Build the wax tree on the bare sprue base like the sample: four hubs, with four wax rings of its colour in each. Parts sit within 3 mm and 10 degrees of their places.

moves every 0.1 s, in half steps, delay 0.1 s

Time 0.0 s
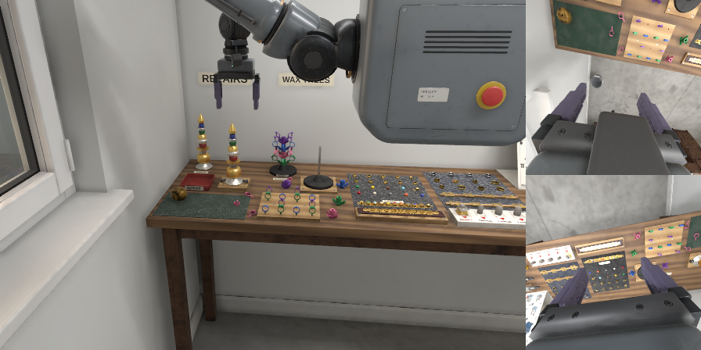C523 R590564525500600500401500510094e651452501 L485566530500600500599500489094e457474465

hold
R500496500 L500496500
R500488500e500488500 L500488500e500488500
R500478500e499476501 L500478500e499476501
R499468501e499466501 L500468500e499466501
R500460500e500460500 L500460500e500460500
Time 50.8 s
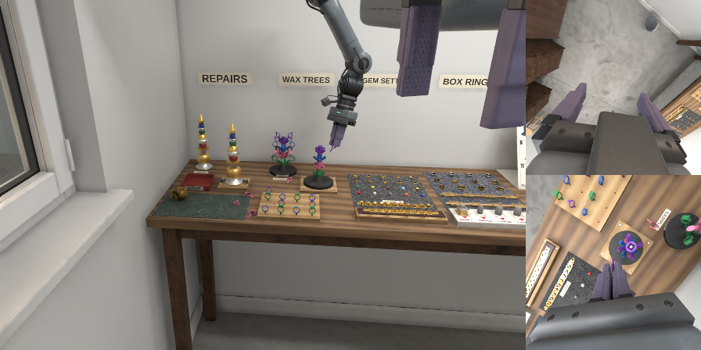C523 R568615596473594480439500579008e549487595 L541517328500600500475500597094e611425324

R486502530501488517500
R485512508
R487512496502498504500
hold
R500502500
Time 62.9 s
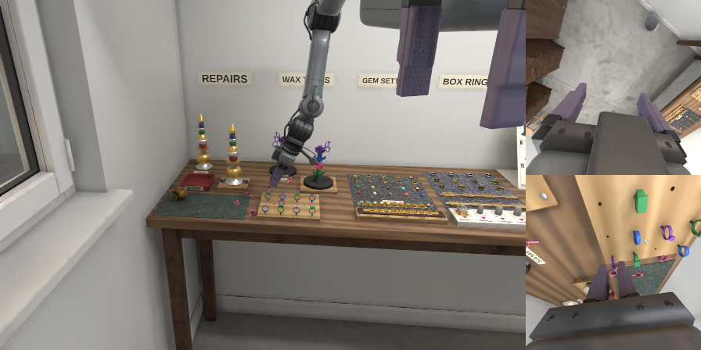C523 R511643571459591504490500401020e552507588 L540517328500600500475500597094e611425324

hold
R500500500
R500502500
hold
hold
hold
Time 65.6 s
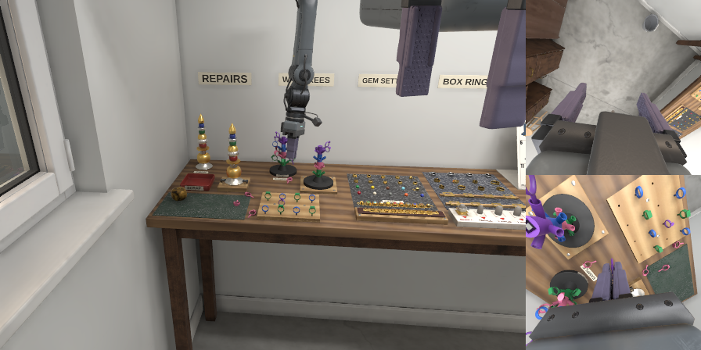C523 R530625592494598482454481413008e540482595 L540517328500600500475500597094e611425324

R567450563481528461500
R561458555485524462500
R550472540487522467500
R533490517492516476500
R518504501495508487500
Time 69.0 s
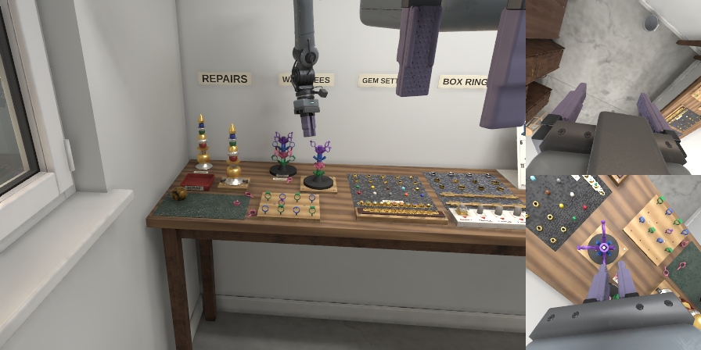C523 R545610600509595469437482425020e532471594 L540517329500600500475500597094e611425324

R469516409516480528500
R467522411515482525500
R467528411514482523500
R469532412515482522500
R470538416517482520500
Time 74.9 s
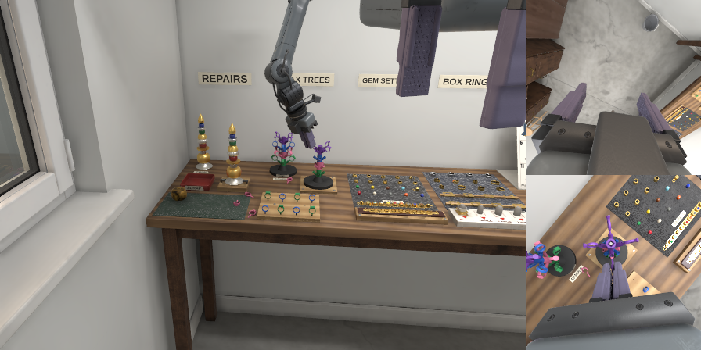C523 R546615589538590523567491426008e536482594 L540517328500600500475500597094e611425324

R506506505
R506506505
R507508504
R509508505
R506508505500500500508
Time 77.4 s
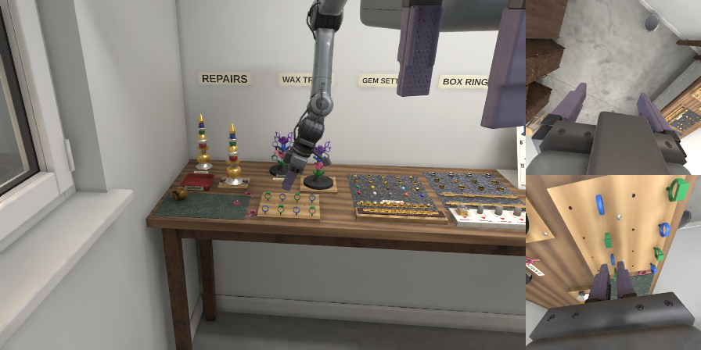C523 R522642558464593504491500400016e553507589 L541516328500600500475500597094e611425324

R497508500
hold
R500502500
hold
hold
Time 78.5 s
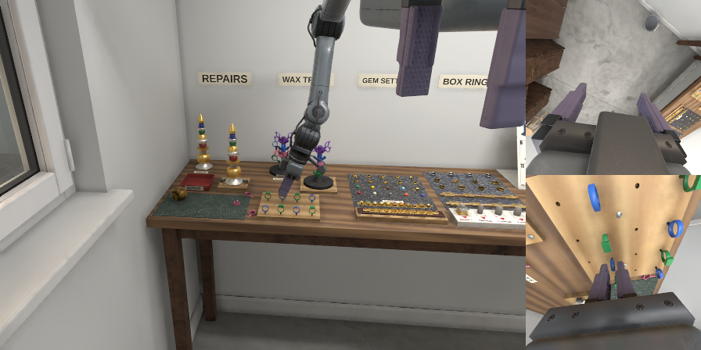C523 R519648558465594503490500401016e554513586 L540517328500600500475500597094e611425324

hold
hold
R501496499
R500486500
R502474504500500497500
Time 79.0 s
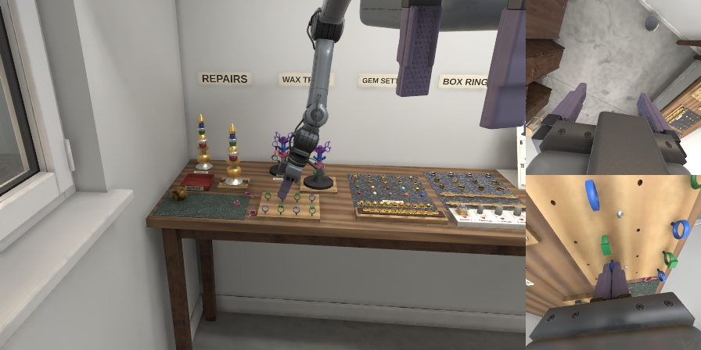C523 R519649558465594503490500401006e554514585 L540517328500600500475500597094e611425324

R509462517499500489500
R519454533496498478500
R527452557494494465500
R538452577493492454500
R541450586493492448500
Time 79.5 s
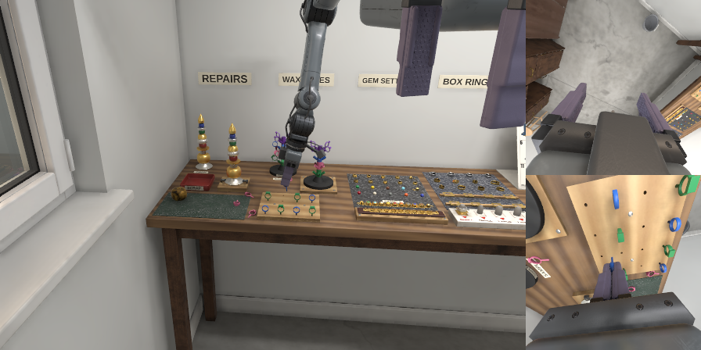C523 R523639565480598500492499400006e547499591 L541517328500600500475500597094e611425324

R540446587493494445500
R540446587493496448500
R541450586493496454500
R545462576492494458500
R544476562493496464500
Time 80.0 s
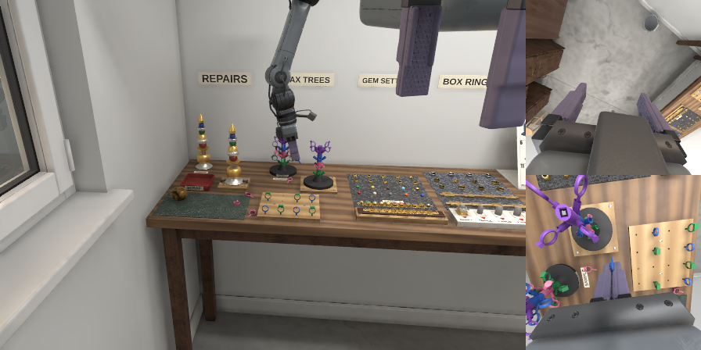C523 R534625589527596494496495400006e538486593 L540517329500600500475500597094e611425324

R536494535496498475500
R526508513498498485500
R516510501498498493500
R507504501
hold
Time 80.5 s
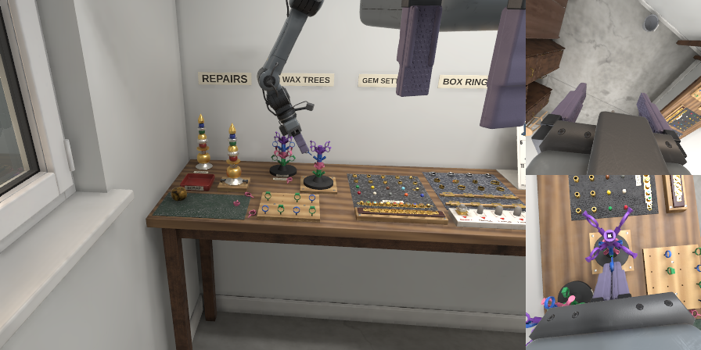C523 R543623597546588491497491400006e538493592 L541517328500600500475500597094e611425324

R500502500
hold
hold
hold
R501502501498504496500
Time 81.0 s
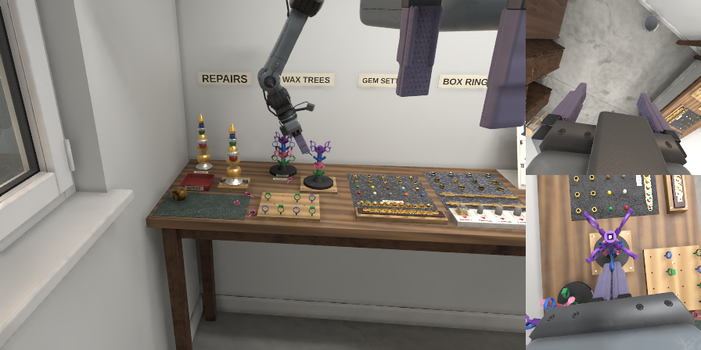C523 R543623597546588491498491400006e538494592 L540517328500600500475500597094e611425324

R504504501498506493500
R507506498500504494500
R508506500
R508506500
R508506500
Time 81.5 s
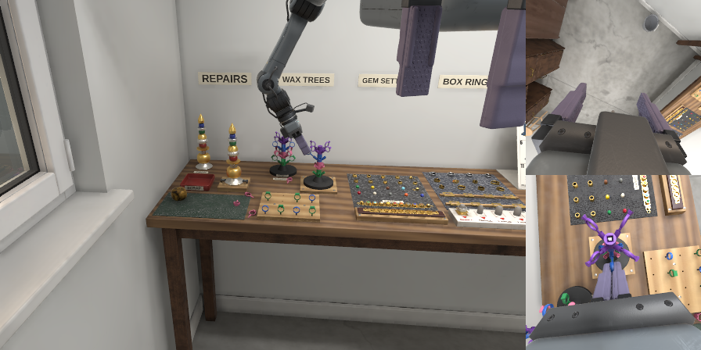C523 R544625598549586489494490401006e539497590 L540517328500600500475500597094e611425324

R508508497
R508508500500500500510
R506504500500500500507
hold
hold
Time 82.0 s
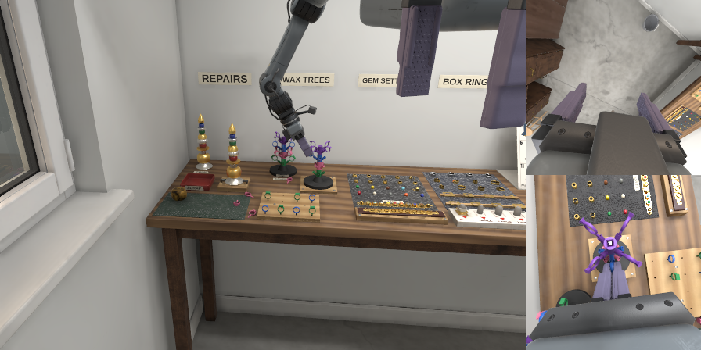C523 R546626597549586489494490401006e539498590 L541517328500600500475500597094e611425324

hold
hold
hold
hold
hold
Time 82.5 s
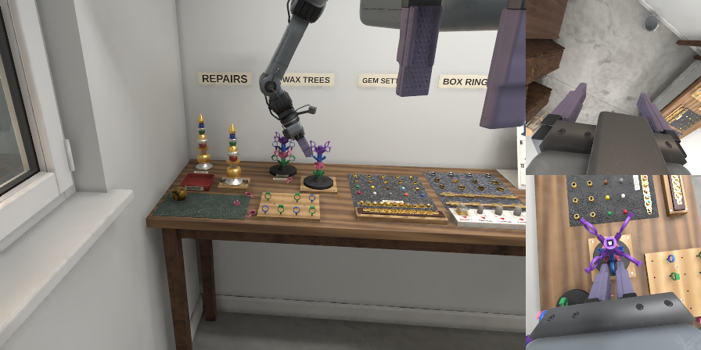C523 R546626597549586489494490401013e539498590 L540517328500600500475500597094e611425324

hold
hold
R487490502497496500500
R475480504493488502500
R472478501486472506500
R480484498478458507504
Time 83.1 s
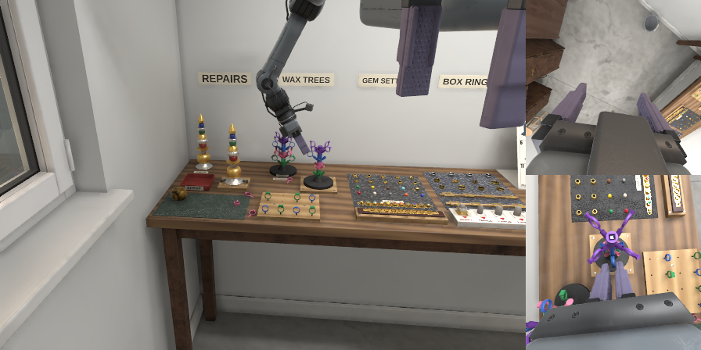C523 R543623598549587489501487401013e538497591 L540517329500600500475500597094e611425324

R486488495475452507500
R485490492474448508500
R487490488472446510500
R488494486474446508500
R489498479474448508500
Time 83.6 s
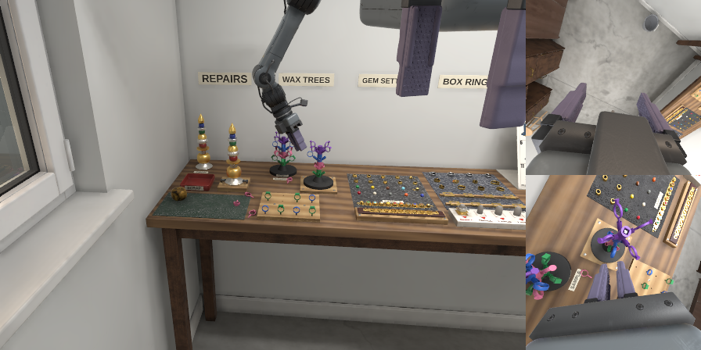C523 R539620596546588490548466419017e536492592 L540517328500600500475500597094e611425324

R489500474474448508500
R490504469474446508500
R490508464475446507500
R491512454475446507500
R486514447475446507500
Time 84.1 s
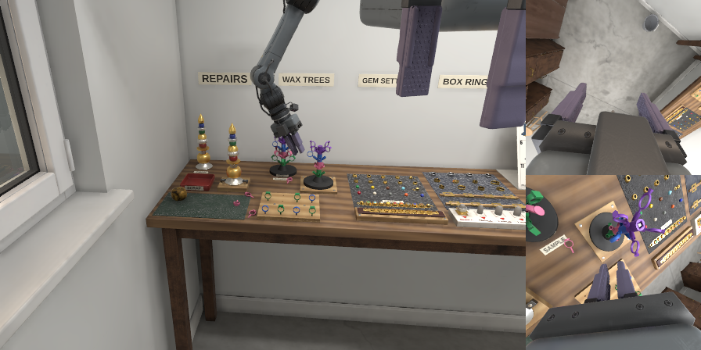C523 R536621587544589492582456464017e535491592 L541517328500600500475500597094e611425324

R484520437475446507500
R481524426475446507500
R480528417475444507500
R477530412475444507500
R477530409476446508500
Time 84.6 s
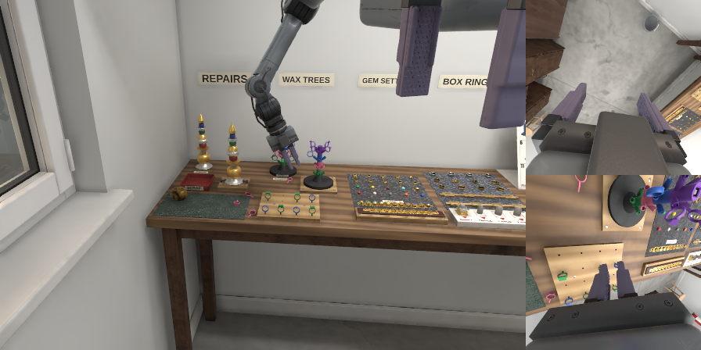C523 R530628568542590493589460521017e534499589 L540517329500600500475500597094e611425324

R480528409478446507500
R485528416478444507500
R489526423478444507500
R495522434476446505500
R500522443476446505500
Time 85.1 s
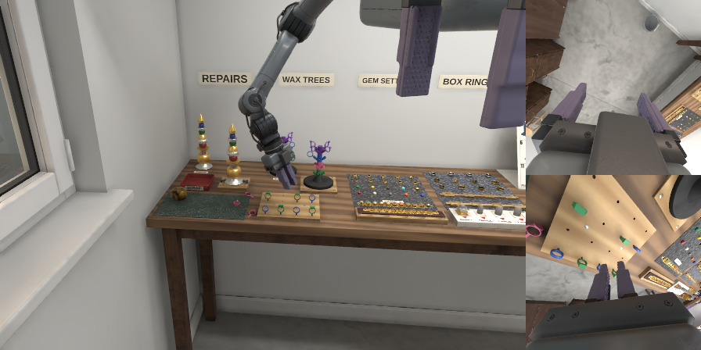C523 R526635544540592495566476571017e530512581 L540517328500600500475500597094e611425324

R504522457479444505500
R508520467479444505500
R509518478479450505500
R509516487483456504500
R507516493489470503500
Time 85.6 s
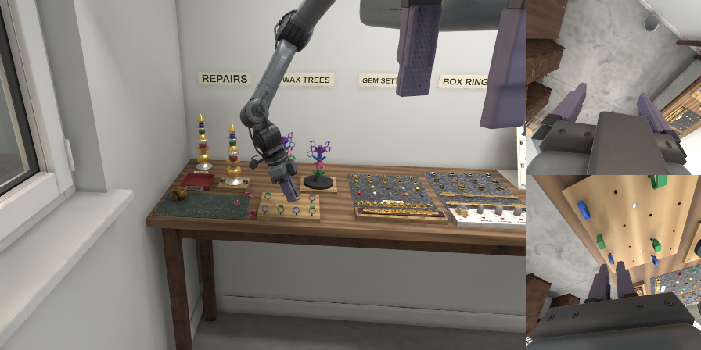C523 R528641535538592495523495597017e528518576 L541517328500600500475500597094e611425324

R506516497493484502500
R506510500497492500500
R503504500
R501502499
R501502501
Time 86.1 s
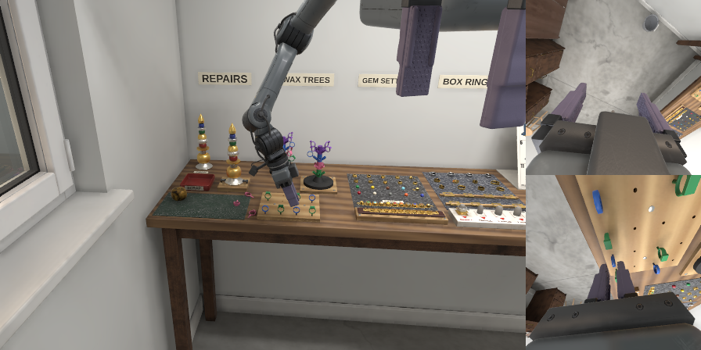C523 R529644534537593496511500599017e528520574 L540517328500600500475500597094e611425324

hold
hold
hold
R506512500
R508524500
R511526499
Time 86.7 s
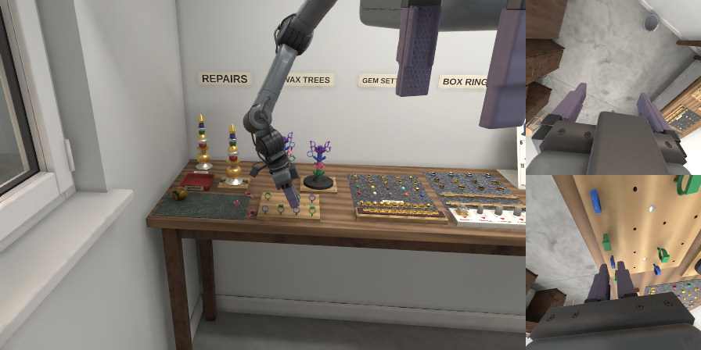C523 R530646534538593496511500599017e528521574 L540517329500600500475500597094e611425324

R507522498500500500490
R504512498
hold
hold
hold
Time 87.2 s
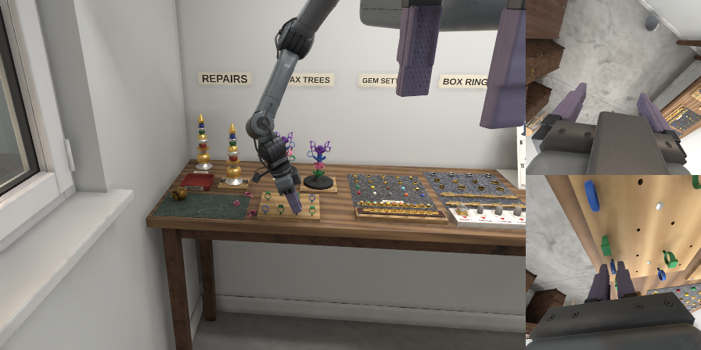C523 R531649534538593496511500599013e529524571 L540517328500600500475500597094e611425324

R500500500
R500498500
R500488500
R500474503497498500500
R504466514490486505500
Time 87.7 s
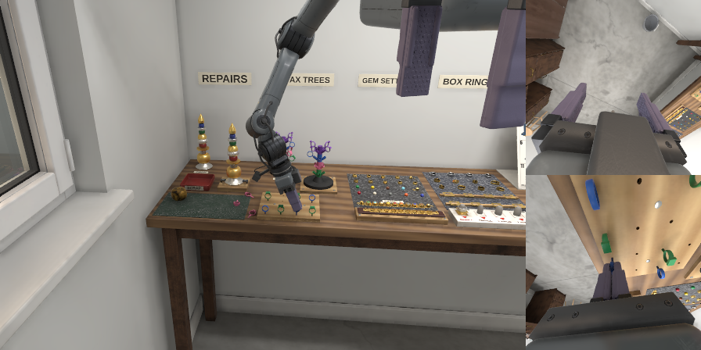C523 R531647534538593496511500599006e529523572 L541517328500600500475500597094e611425324

R510460528483474509500
R521446546478470512500
R523430561477468514500
R525424571479468514500
R526426572481470512500
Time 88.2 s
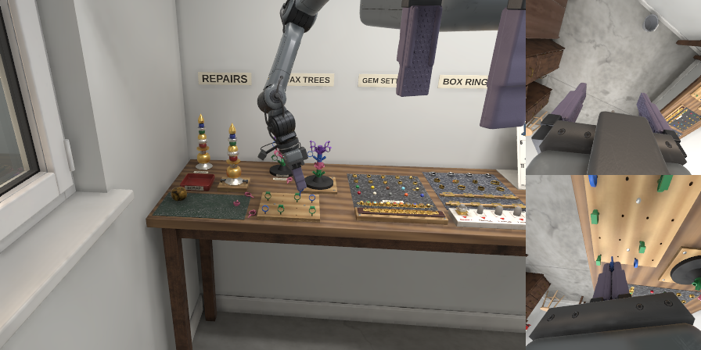C523 R535632545530595489484516597006e532505585 L541517329500600500475500597094e611425324

R528428574482472514500
R526430575482472516500
R528434579482470516500
R527438581482466516500
R528442585481464518500
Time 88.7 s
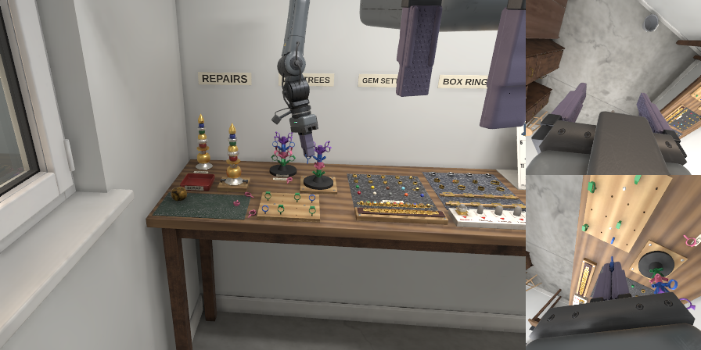C523 R543613566520596480454527585006e535474594 L540517328500600500475500597094e611425324

R531450588480462522500
R530464592480458525500
R530478595482454529500
R530498595480452534500
R530518592482452535500
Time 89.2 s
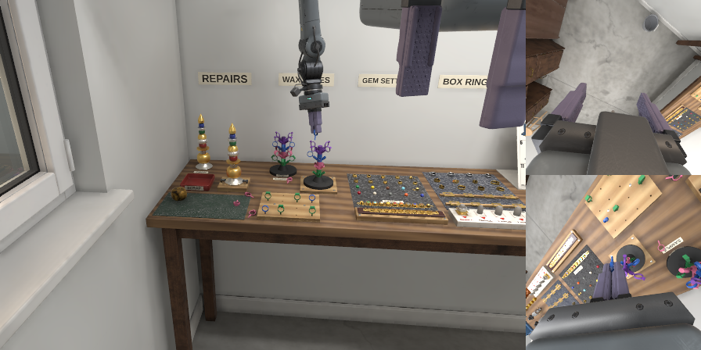C523 R551603592508595469419524554006e535461594 L540517328500600500475500597094e611425324

R524536578486456533500
R517548567487460532500
R514556550490464529500
R507562528491468527500
R499562513493472526500
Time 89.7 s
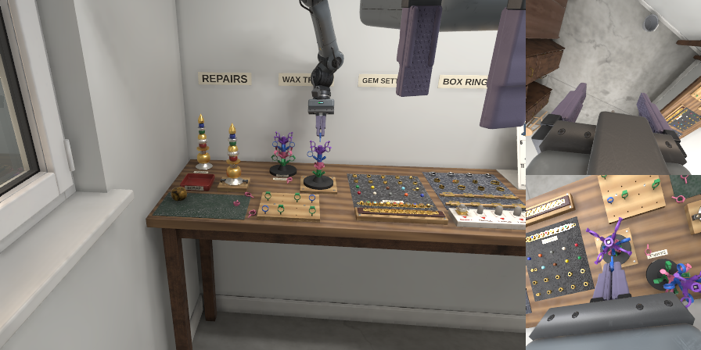C523 R557614610496590457401502515006e544486595 L541517329500600500475500597094e611425324

R498548496497482519500
R495532487499492510500
R491516492
R497508494
hold
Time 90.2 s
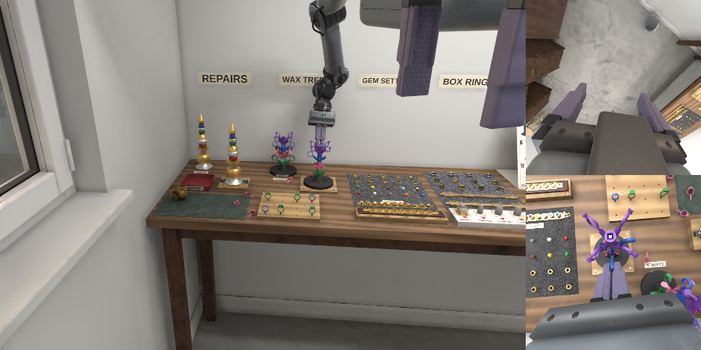C523 R557623609491588453400491503006e554504590 L540517328500600500475500597094e611425324

hold
hold
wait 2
R498502496
R500506492503502500500
R500506492
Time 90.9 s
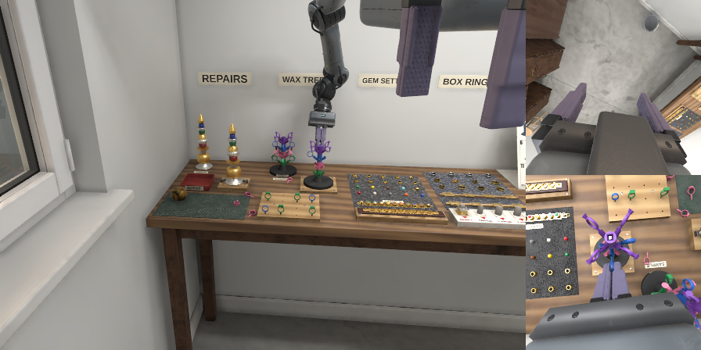C523 R557624608491588454400491503006e554504590 L541517328500600500475500597094e611425324

R500506492
R500508492
R498510490500500500507
hold
R500502497
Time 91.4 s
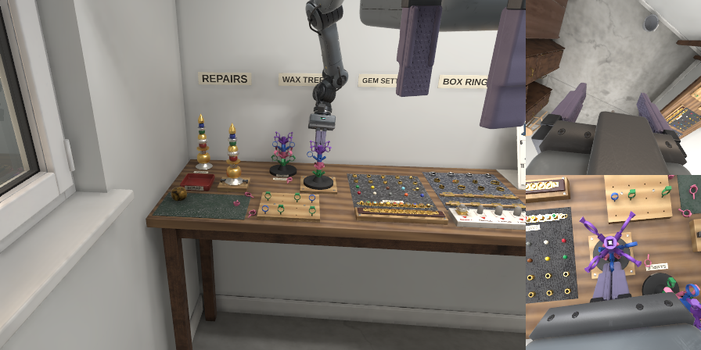C523 R556626606490589455400491504006e552503590 L540517328500600500475500597094e611425324

hold
hold
hold
R502482518501504496500
R504462534502510491504
R500442533506522481500
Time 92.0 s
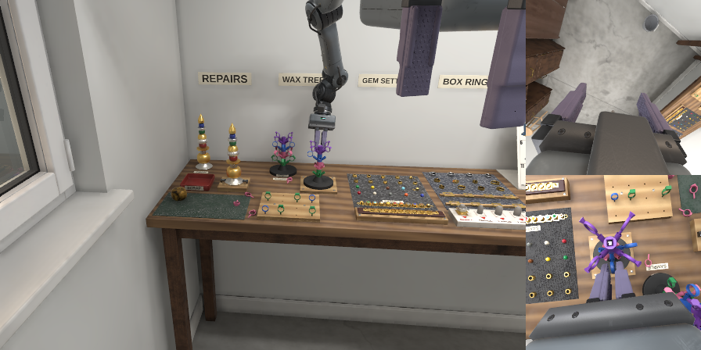C523 R556625607491589455400492505013e551502591 L541516328500600500475500597094e611425324

R496430513507536471500
R489432485511542467500
R491446457512544465500
R482464427514546467500
R477482412515548465500
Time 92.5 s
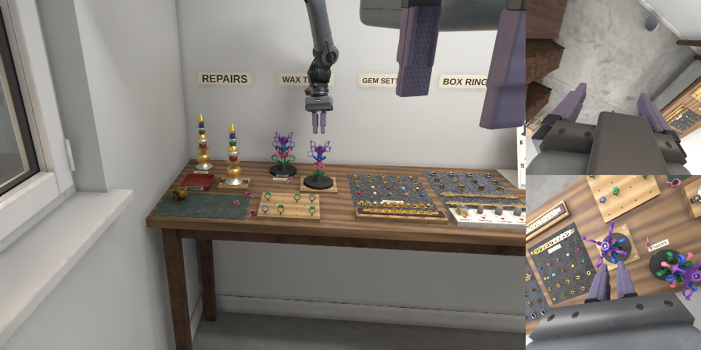C523 R555608607501593464408515537017e539475595 L540517329500600500475500597094e611425324

R474502404515548468500
R473520402518546471500
R473536405520546472500
R473546408519544474500
R475556415520544475500
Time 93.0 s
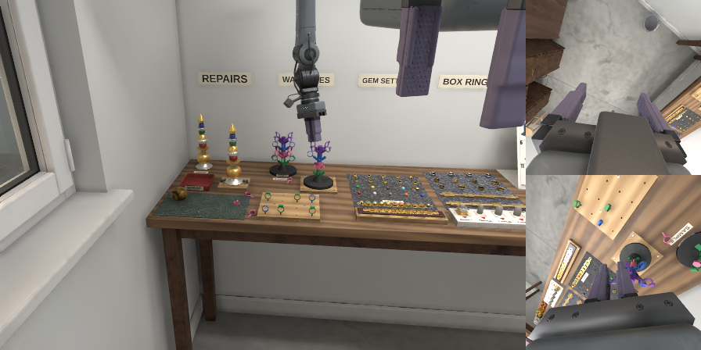C523 R548610582515596477442528576017e536467595 L540517328500600500475500597094e611425324

R475564421524544476500
R479574427526546478500
R486580436527548479500
R493580451529546480500
R503576467527542482500
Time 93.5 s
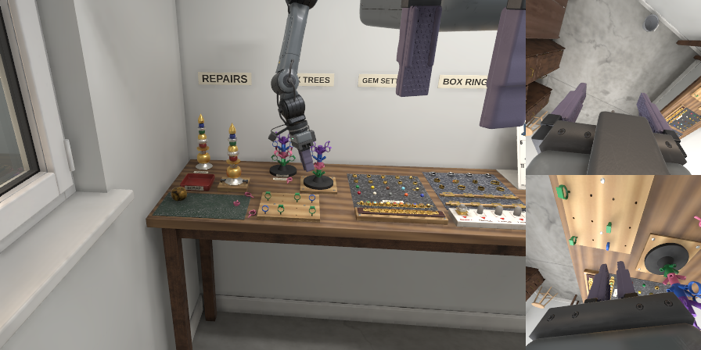C523 R542629561529595488486516598017e534492591 L540517328500600500475500597094e611425324

R510560482519530488500
R512542492512518492500
R508524500
R501510499503502500500
R501502501
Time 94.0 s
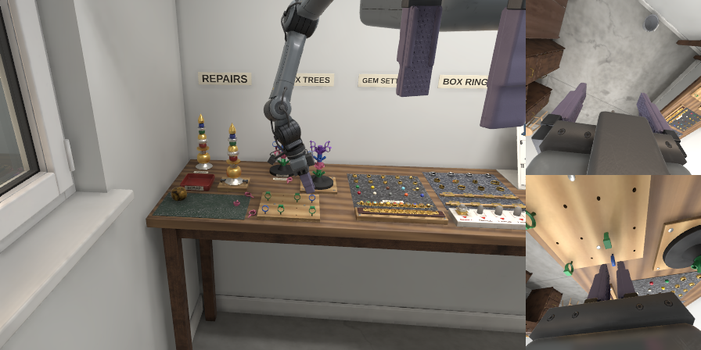C523 R544643555537593495511501599017e533510583 L541517328500600500475500597094e611425324

hold
hold
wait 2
R506514500
R510524498500498497500
R511526497
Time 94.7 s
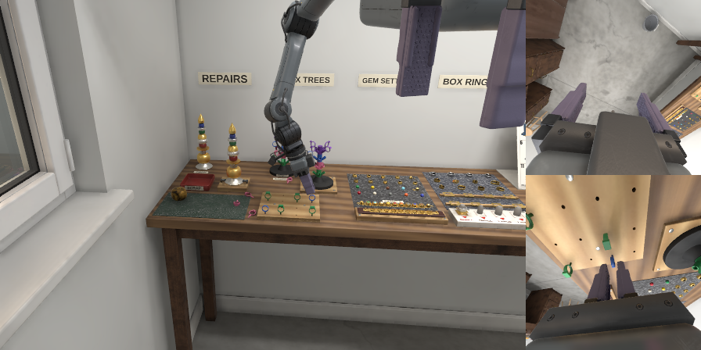C523 R544645556537593496511500599017e534511583 L540517329500600500475500597094e611425324

R507522498501500499490
R507512501
R503504500500500500500
hold
hold
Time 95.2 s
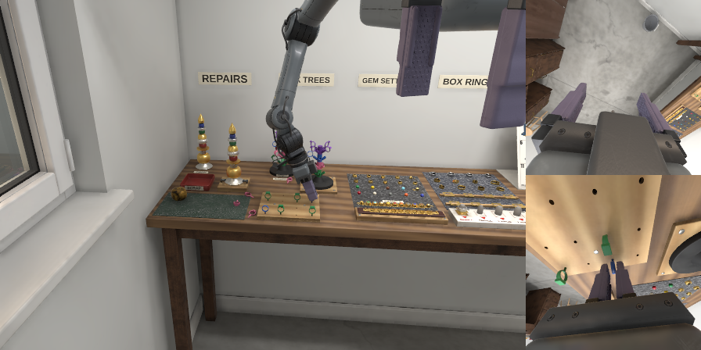C523 R546649555539592496511500599007e534515580 L541517328500600500475500597094e611425324

hold
R500498500
R500486500
R500476500501502501500
R500474503509510502500
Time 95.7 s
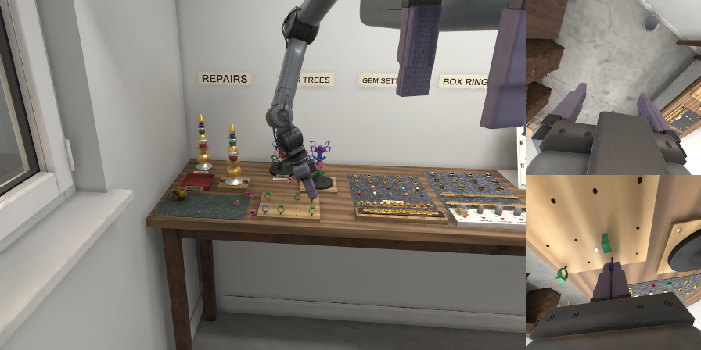C523 R546647555538592496511499599006e534514581 L541517328500600500475500597094e611425324

R502474504517522505500
R503472511526532507500
R505470521532540510500
R508470526533544514500
R510470531532544515500
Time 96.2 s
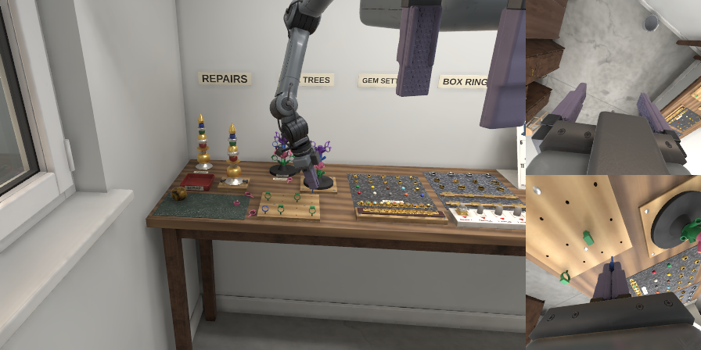C523 R547640559532594507538480590006e535507585 L540517328500600500475500597094e611425324

R513470536532544515500
R513468539532546518500
R513466536531546520500
R512462535529544521500
R512460535529544524500
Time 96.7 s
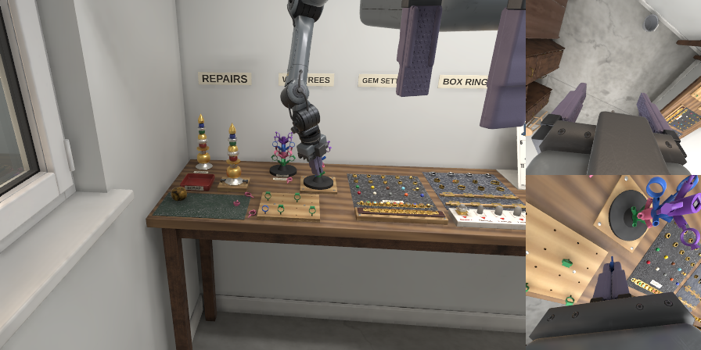C523 R550630568523594524576467557006e538499590 L541517328500600500475500597094e611425324

R511458532528544526500
R511462532525544526500
R509470532524542527500
R507484531522538526500
R507498531520534523500
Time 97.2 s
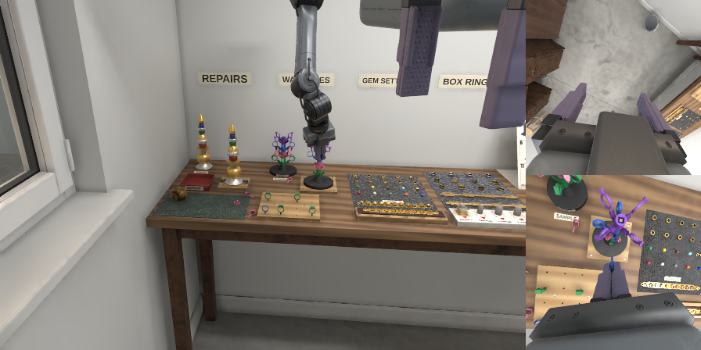C523 R553621577513591540597480513006e539491592 L540517329500600500475500597094e611425324

R506508527514522518500
R502512521508510510500
R501510511502504504500
R500506506
R500502503500500500500
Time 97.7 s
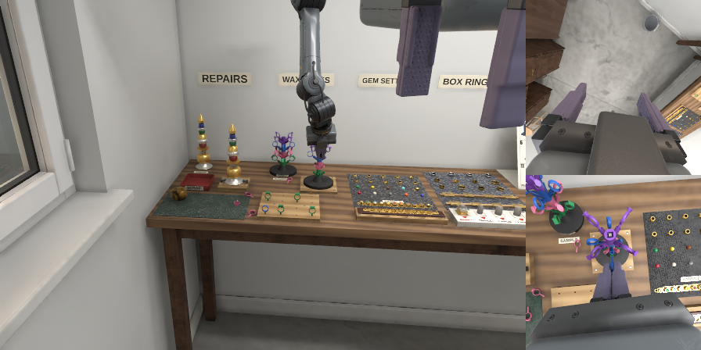C523 R554622583509588546600491497006e540492592 L540517328500600500475500597094e611425324

hold
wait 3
R499504504499502501500
R498508509497504503500
R499508510
R500506508
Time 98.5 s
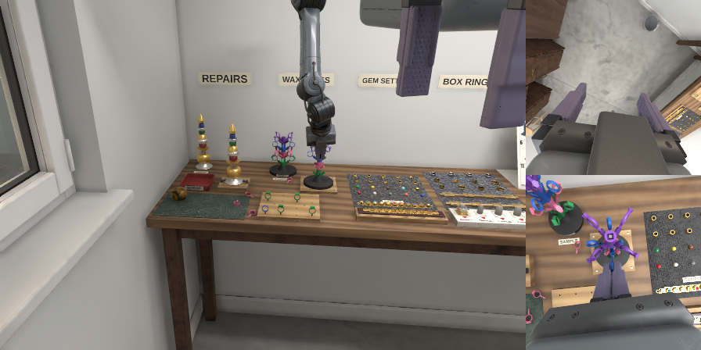C523 R554624584509589545600492496006e540492592 L540517328500600500475500597094e611425324

R502506507
R503508508
R503508508
R500506508500500500507
R500504506
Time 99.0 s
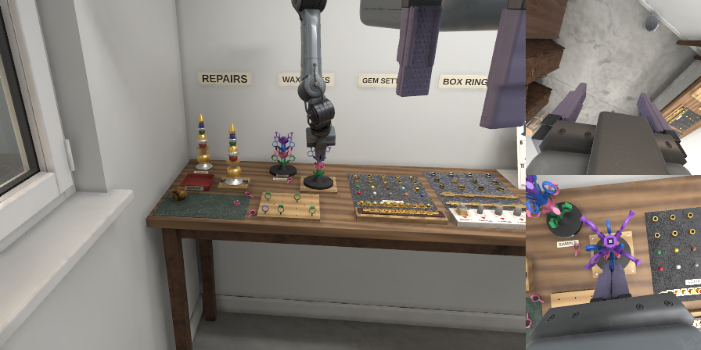C523 R554626586509589545600492496006e541493592 L541517328500600500475500597094e611425324

hold
hold
hold
hold
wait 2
R496486483497496497500
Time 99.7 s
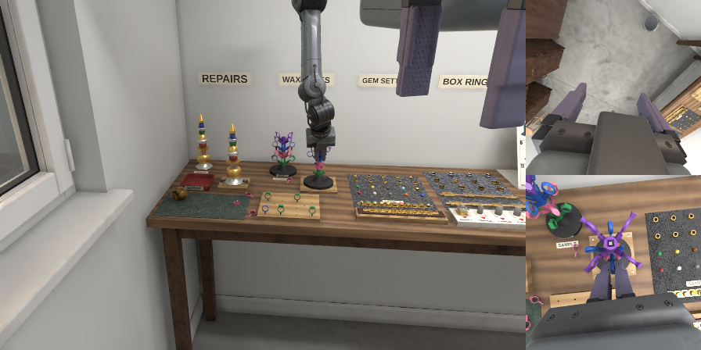C523 R554626587509589545600492496013e541493592 L540517328500600500475500597094e611425324

R491474462494490492504
R476480449488476484500
R462494441480462474500
R447508439476456470500
R438520438475454472500
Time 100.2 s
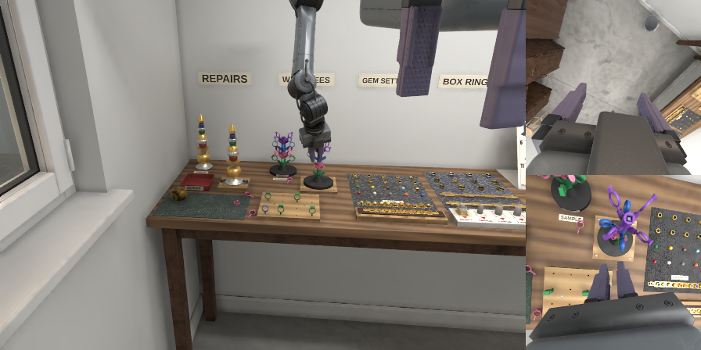C523 R548622575514592537596478519017e538492592 L541517328500600500475500597094e611425324

R431524440473452473500
R425522443472452474500
R422518443471454476500
R421516439469452477500
R418516436469452480500
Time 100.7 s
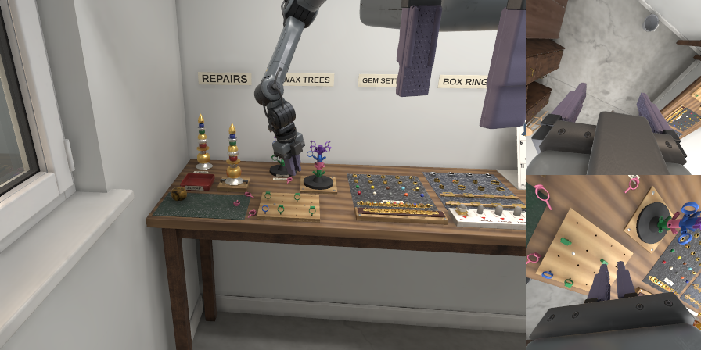C523 R528628559524595519569469566017e533502587 L541517329500600500475500597094e611425324

R419518437469452483500
R422524434468452485500e455546451
R428532437467454486500e451546444
R442542445467456489500
R464546459470462492500
